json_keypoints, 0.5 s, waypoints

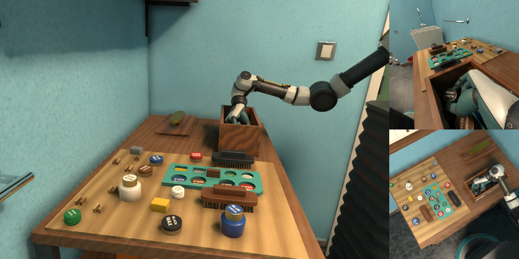R 505 -202 61, -44 49 -75, 75 66 -1, 19, tips 14 23 125, 15 68 125, 7 45 63, -10 43 56, -22 42 51. Base. Camera 661 741 395, 4 -95 -32, -100 -6 5
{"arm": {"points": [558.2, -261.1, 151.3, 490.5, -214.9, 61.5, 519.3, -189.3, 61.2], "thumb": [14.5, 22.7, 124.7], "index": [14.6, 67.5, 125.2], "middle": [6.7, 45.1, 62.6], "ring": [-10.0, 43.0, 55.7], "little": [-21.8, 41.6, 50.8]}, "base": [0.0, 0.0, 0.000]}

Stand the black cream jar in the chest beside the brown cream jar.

{"arm": {"points": [557.7, -261.7, 149.0, 486.9, -216.9, 59.9, 522.6, -185.7, 59.8], "thumb": [14.5, 16.8, 124.8], "index": [14.6, 74.5, 125.4], "middle": [6.7, 44.1, 69.6], "ring": [-10.0, 40.0, 58.7], "little": [-20.8, 38.6, 53.8]}, "base": [0.2, -0.3, -0.001]}
